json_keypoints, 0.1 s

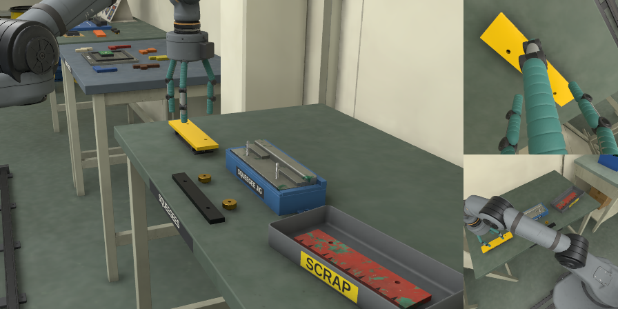R 602 341 84, -1 0 -100, -100 0 1, 97. Base. Camera 181 -938 467, 36 86 -35, 92 -39 0
{"arm": {"points": [602.9, 341.6, 203.8, 660.7, 341.5, 83.4, 543.4, 341.0, 84.3]}, "base": [0.0, 0.0, 0.000]}

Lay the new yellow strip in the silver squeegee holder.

{"arm": {"points": [602.1, 352.7, 180.8, 661.2, 352.7, 61.1, 544.0, 353.2, 60.6]}, "base": [0.0, 0.2, 0.000]}
